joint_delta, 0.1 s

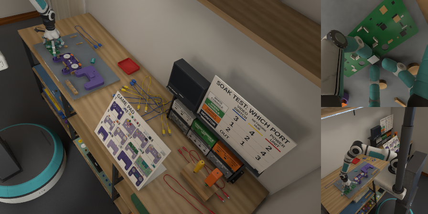R joints -31 64 89 -1 28 39, 535 287 822, -1 -1 -100, 99 -12 -1, 25, tips 0 -20 133, 113 -37 129, 12 16 133, -12 17 133, -116 -38 126. Torso joints 829. Base. Camera 40 -1109 1983, 51 37 -78, 73 -66 17

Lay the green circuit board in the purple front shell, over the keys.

R502499505508490491497t500502500i500500500m498498500r501498500l503501503 B500500500
